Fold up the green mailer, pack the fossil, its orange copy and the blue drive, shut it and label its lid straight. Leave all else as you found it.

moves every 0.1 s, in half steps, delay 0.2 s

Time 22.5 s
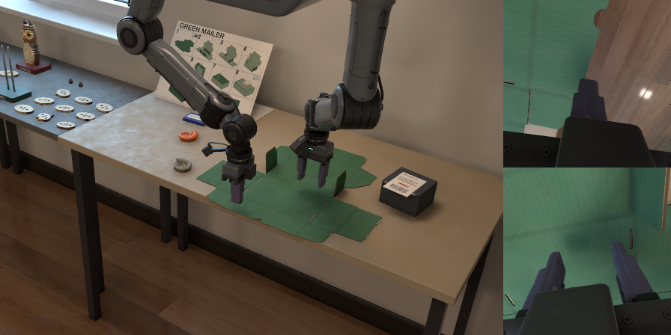C530 R556739638500600500583500445056e563638560 L501740609500600500448500415000e438633647

R500526500 L502530502
R500516500 L502518502
R500510500
R500514500
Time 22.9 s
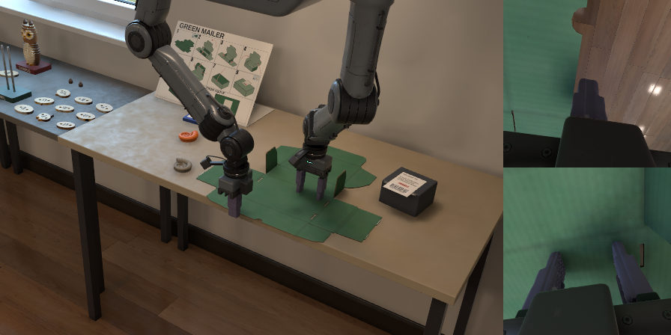C530 R556746638500600500583500445056e563638564 L501747608500600500445500416000e442635645

L500500500
hold
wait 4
L498498504
hold
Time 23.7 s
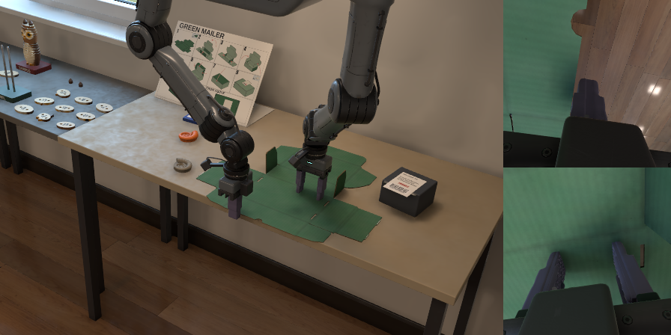C530 R556746638500600500584500445056e563638565 L502747608500600500445500416000e442635645

hold
hold
L504498510
L508498516
L508500518
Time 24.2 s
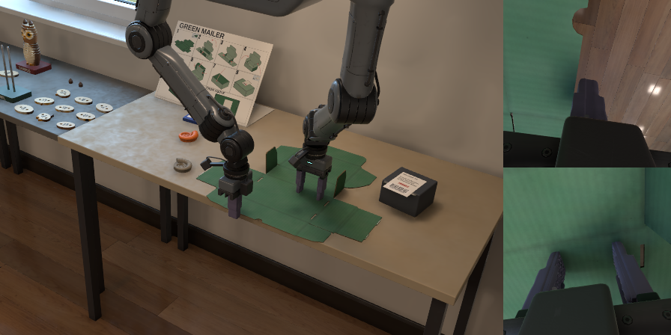C530 R556746638500600500584500445056e563638565 L501747609500600500445500416000e442635646

L510498514
L510494514
L510488510
L510478510
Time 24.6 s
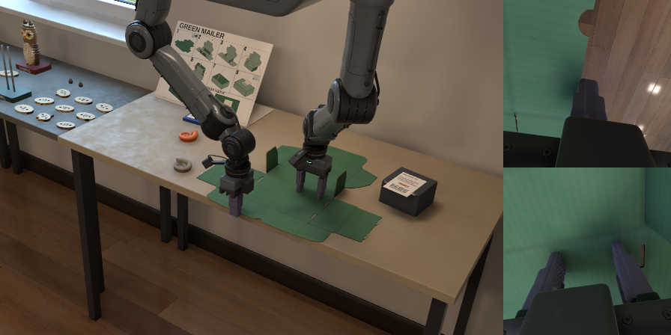C530 R556746638500600500583500445056e563638565 L502747611499600500445499416000e441635646

L512470512
L514462516
L518454520
L525452530
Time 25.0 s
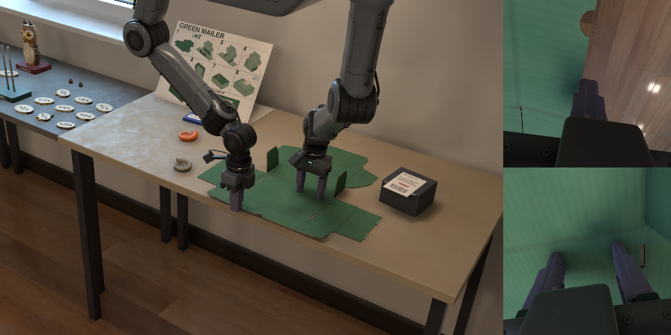C530 R556746639500600500583500444056e563638565 L503741612499600500445499417000e438633648

L531454541
L539462551
L543476559
L547494563
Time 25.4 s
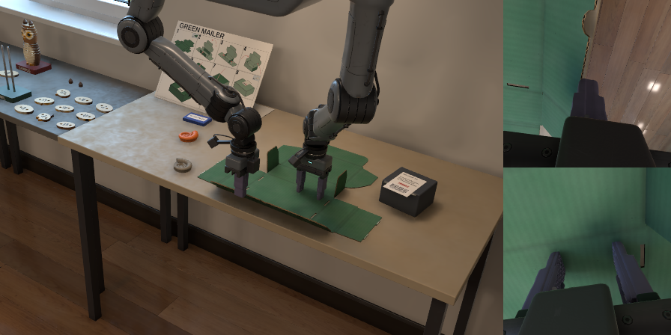C530 R556746639500600500583500444056e563638565 L507732618499600500445499417000e435632649

L543510561
L535524553
L529534545
L519540534
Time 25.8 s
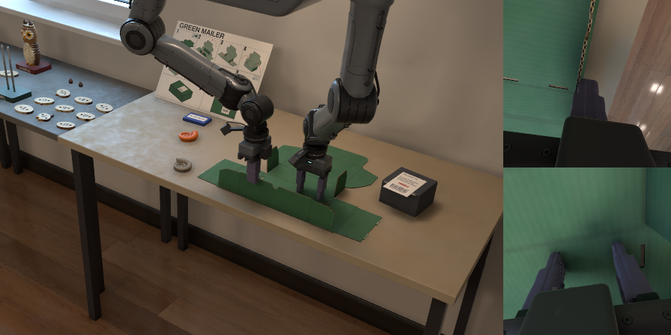C530 R556746639500600500583500444056e563638565 L516732632500600500445500416000e440634649

L514540522
L506534514
L506536512
L504536510
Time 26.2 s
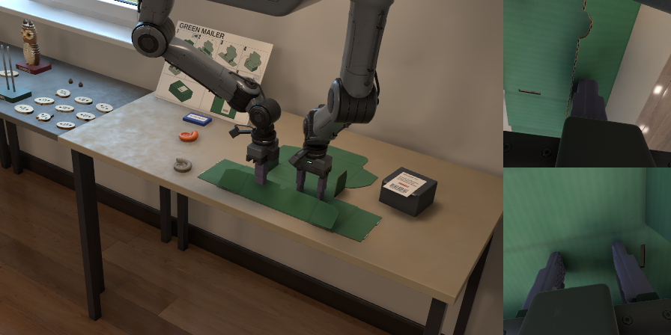C530 R556746639500600500583500444056e563638565 L520737637500600500445500416000e445635650

L504534510
L502534508
L502532508
L502530506
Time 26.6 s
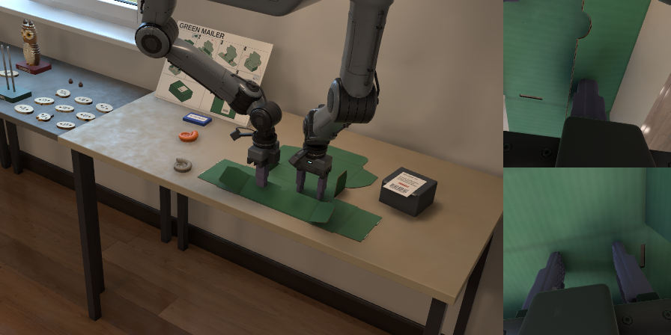C530 R556746639500600500583500444056e563638565 L520739638500600500445500417000e447635650

hold
hold
hold
hold
